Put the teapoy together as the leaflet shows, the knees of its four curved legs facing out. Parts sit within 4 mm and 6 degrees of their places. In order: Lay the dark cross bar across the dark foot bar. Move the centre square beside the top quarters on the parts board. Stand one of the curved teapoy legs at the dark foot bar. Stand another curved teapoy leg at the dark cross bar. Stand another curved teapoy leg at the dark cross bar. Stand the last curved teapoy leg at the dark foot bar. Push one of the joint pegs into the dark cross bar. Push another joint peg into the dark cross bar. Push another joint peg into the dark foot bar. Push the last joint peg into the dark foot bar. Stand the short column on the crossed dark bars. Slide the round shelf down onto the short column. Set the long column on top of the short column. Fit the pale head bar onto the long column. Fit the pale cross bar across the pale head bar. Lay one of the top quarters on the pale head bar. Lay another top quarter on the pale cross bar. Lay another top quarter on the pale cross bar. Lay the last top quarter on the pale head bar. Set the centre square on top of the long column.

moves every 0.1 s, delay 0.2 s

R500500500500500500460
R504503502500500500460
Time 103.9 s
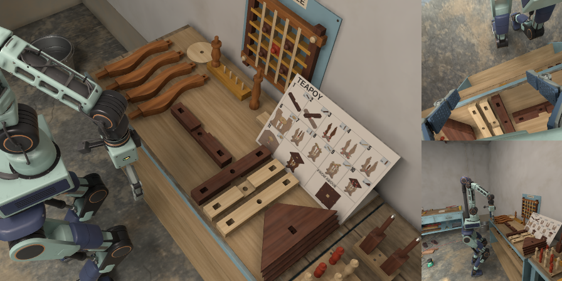C554 R448742391501600500451500587138e371635412

R511507506500499500460
R524515513500499500460
R537524519500498500460
R546530523500497500460
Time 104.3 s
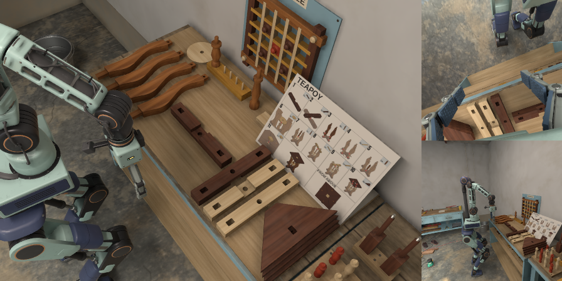C554 R451744393501600500450500587115e374635413

R549533525500497500466
R550533526500497500500
R550533526500497499500
R551533526500497499500
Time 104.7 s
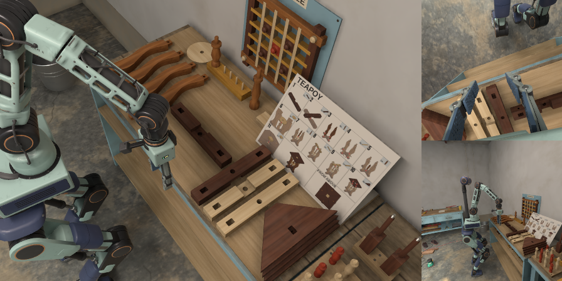C554 R471757403499600500447500585060e398639422

R551533527500497499500
R550532526501497499500
R549532525
R546530524500498498500
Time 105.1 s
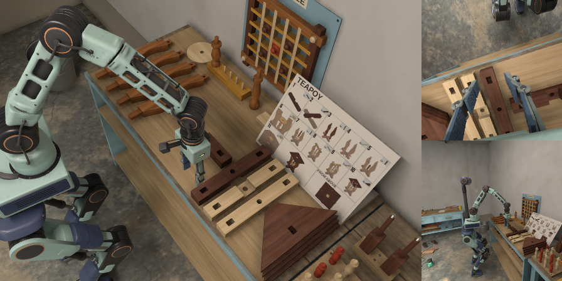C554 R491769412499600500444500583060e421651429

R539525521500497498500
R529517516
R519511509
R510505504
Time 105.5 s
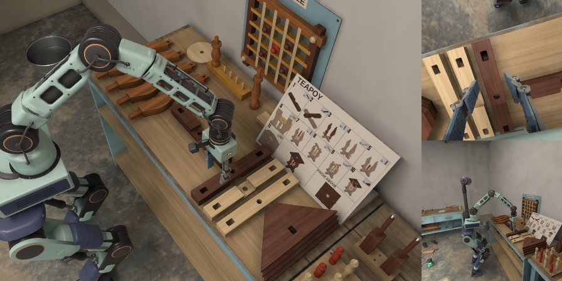C554 R511783423499600500440500580060e438666434

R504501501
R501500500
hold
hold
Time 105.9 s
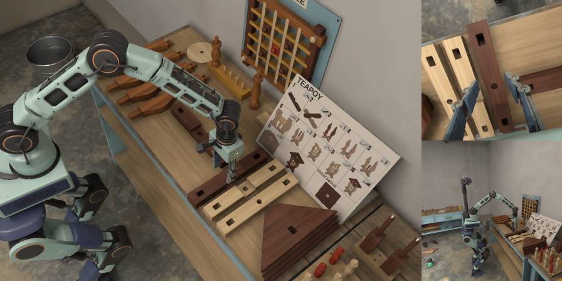C554 R515785425500600500440500580060e441671434

R501499502499503499500
R504499505498509498500
R508498511496519495500e495502522
R512498517494529491500e491504535
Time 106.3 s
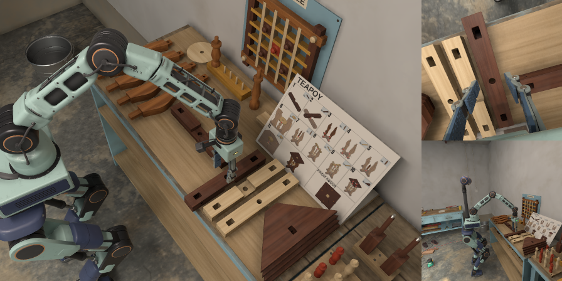C554 R516785425501600499443501582060e441671435

R514497520493536487500e487506542
R514498518493539485500e485510545
R513498515494540484500e484514546
R511499512495539482500e483518547
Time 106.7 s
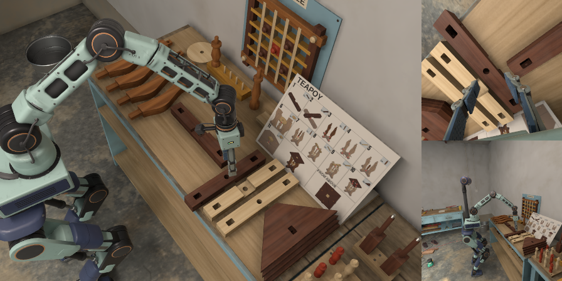C554 R521784432513598488486514598060e438672448

R509500509496538480500
R508500507496537479500
R506500506497533479500
R505500505498527481500
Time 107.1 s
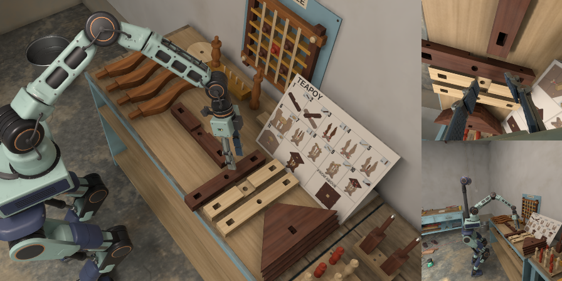C554 R525784437526592470547515587060e431680468

R503500502498520486500
R503501501499512491500
R501501501499506495500
hold
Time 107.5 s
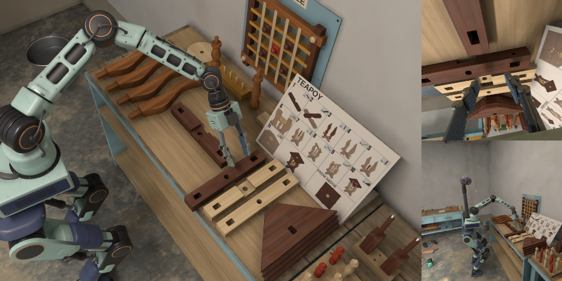C554 R528784439534583456577502564060e425692483

hold
hold
R501504498501500500500
R502509496
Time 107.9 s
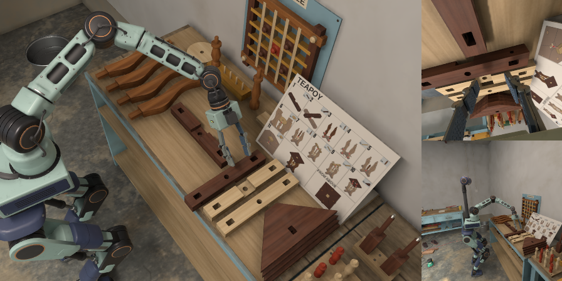C554 R528784439535582454579500561060e424695485

R504516494
R505520495501501499500
R505519495
R503516496
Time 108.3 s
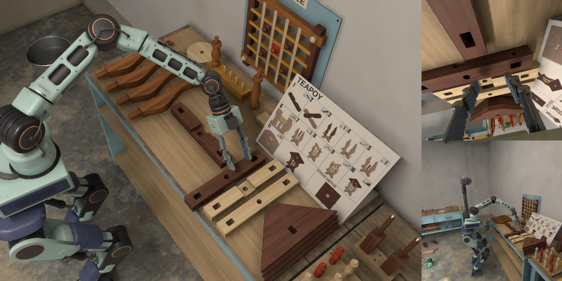C554 R529789437535582455580500561060e426697484

R502511499
R501513499
R501514499
hold
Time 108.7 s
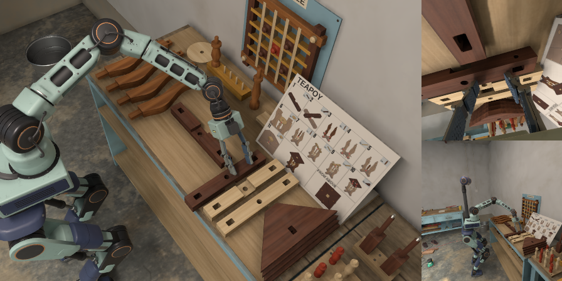C554 R530792436535582455580498560060e428700483

hold
R501511499
R500509499501499501540
R500506499501499501540
R500504500500500500540
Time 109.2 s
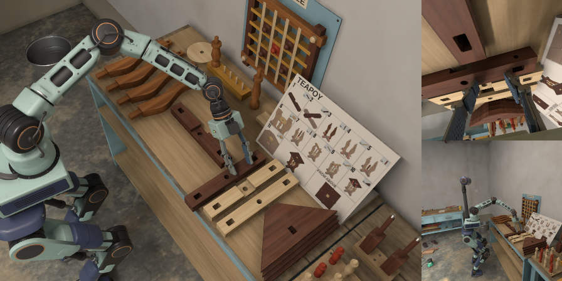C554 R530792436535582455580499560060e428700483

R499502500500500500540
hold
hold
R500500500
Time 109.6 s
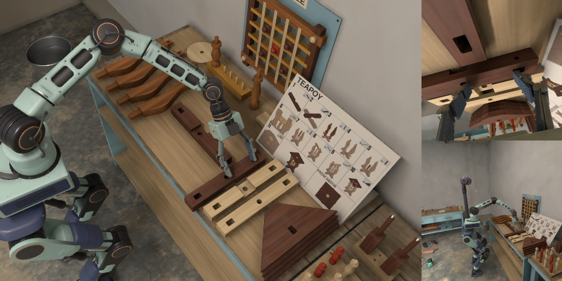C554 R530793436535582455580499560102e428700483

hold
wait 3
R499494501
R498488502499500499500
R494481507493500496500
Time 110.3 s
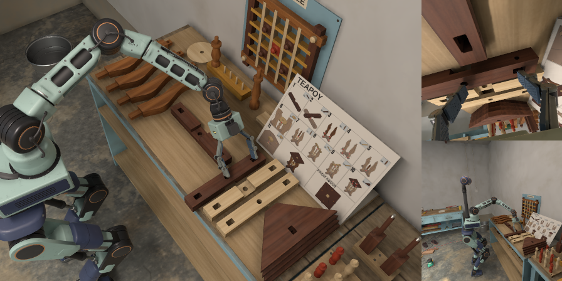C554 R530793436535582455580499560110e428700483

R492479512488500493500
R494486510491500494500
hold
hold
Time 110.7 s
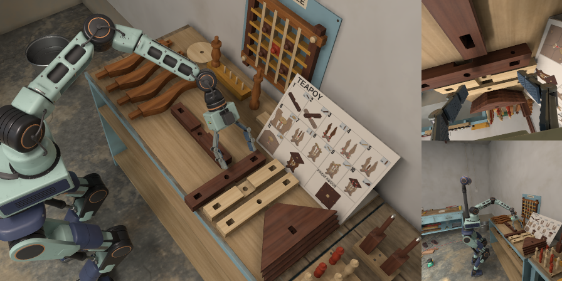C554 R527785440541574447579500561110e420701490

R500500500
hold
hold
R501504498
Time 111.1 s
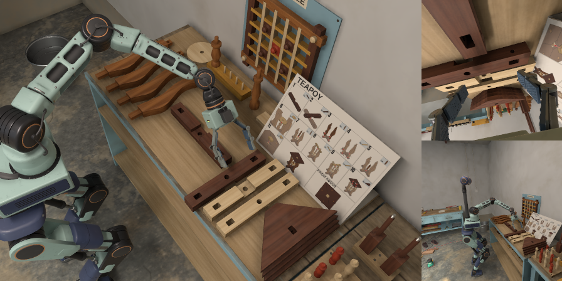C554 R527785440541573446580500560110e418703491

R503508496
R505514494
R506518493501500499500
R505518494
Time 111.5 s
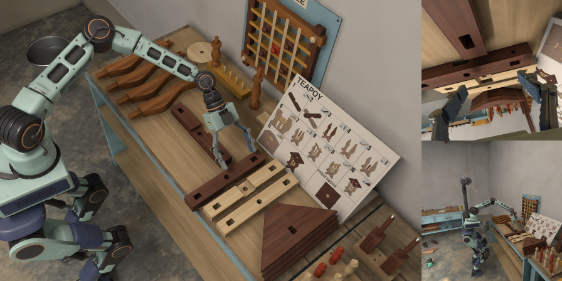C554 R528787439541573446580500560110e419704491

R504515495
R502511498
R501509498
hold
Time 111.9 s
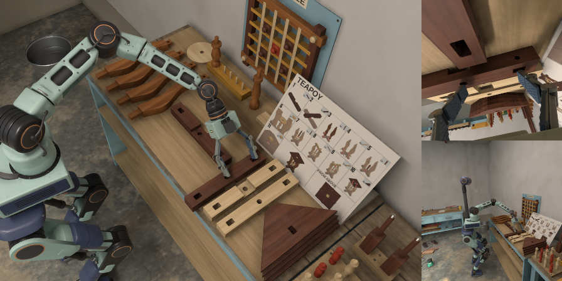C554 R530794436541573446580499560110e423708490

hold
hold
R500500500
R500500500500499500460
R500500500500499500460
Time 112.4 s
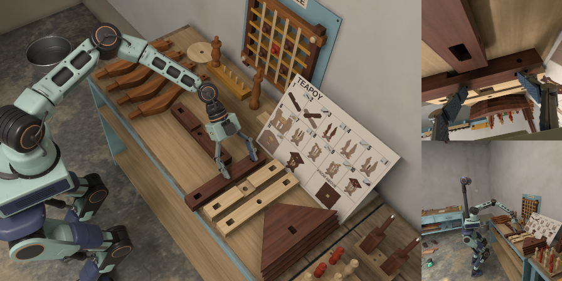C554 R530796436542573446580499560110e424709490

R500500500500500500460
R500500500500501500460
R500501500500500500490
R500501500500500500490
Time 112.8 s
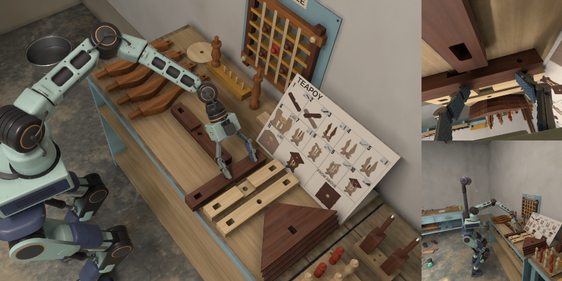C554 R530796436542573447579499561101e423709490

R500501500500500500490
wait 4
R500497500
R500492500e496498502
R500482499e496492501
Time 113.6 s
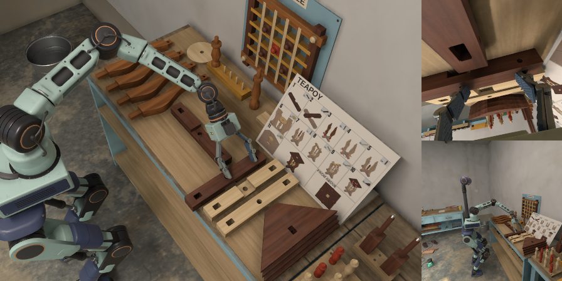C554 R530796436542573447579499561101e423709490

R499474501
R497471508
R493473517
R487479531499500501500
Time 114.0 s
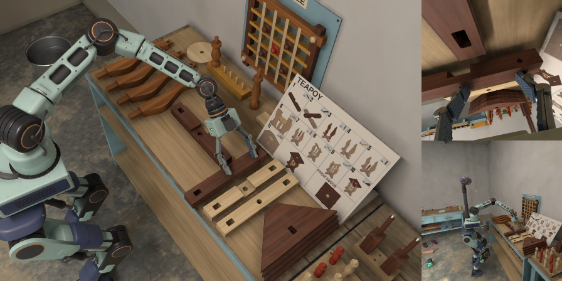C554 R530788436542574447579498561101e422706490

R481484543498500501500
R477488551498500501500
R475492553
R474499551499500501500
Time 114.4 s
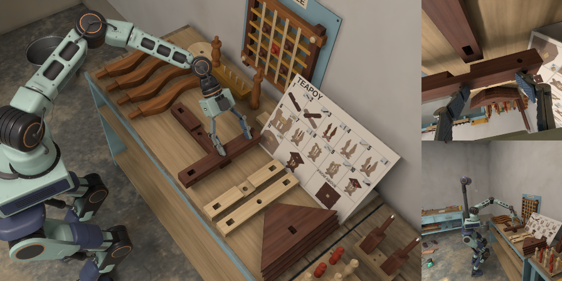C554 R523780452542574446579499561101e414702494

R473506550
R474512545e477516511
R477515536
R483513526
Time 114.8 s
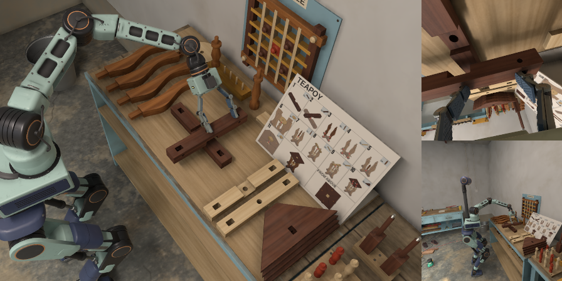C554 R512780474541573446580500560101e402705500

R490508516499500500500
R496503506
hold
hold
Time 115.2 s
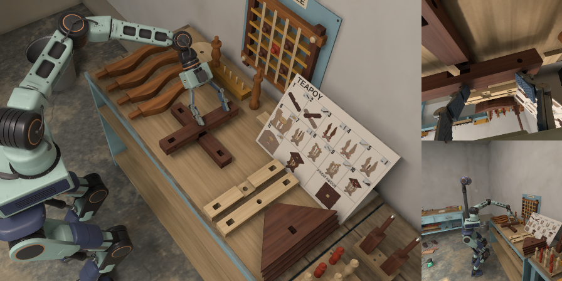C554 R506785484541573445580500560101e396711503

hold
hold
R499501500
R499503500
R499507501500499501500
